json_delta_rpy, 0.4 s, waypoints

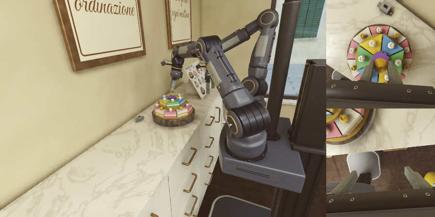R 311 -283 173, 0 0 -100, -2 -100 0, 110. L 523 -144 205, 24 14 -96, 51 -86 0, 30. Base. Camera 43 816 516, 46 -80 -38, -88 -47 -8

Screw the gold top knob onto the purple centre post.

{"right": {"position": {"x": 0.0, "y": -0.3, "z": 0.0}}, "left": {"position": {"x": 0.1, "y": 0.6, "z": -10.5}, "rotation": {"roll": 0.0, "pitch": 0.0, "yaw": -0.1}, "grip": 0.00}, "base": {"forward": 0.1, "left": 0.1, "turn_left": 0.0}}
